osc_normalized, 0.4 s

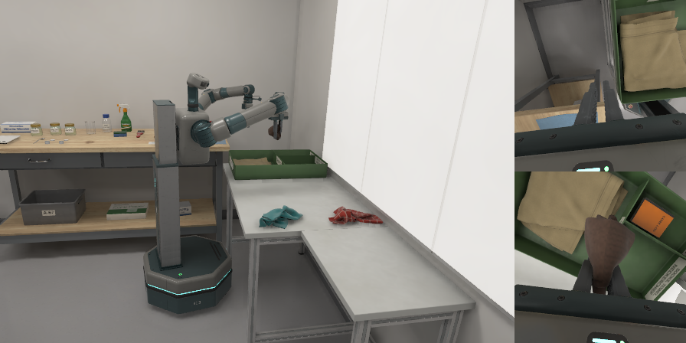R 625 35 1027, 0 -1 -100, 99 16 0, 21. L 525 342 1048, 0 0 -100, -18 -98 0, 13. Base. Camera -374 -2059 1536, 36 88 -31, 93 -37 4

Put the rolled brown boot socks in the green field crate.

[0.076, -0.058, -0.010, 0.002, 0.000, -0.433, 0.70, 0.000, 0.000, 0.000, 0.000, 0.000, 0.000, 0.80, 0.000, 0.000, 0.000]
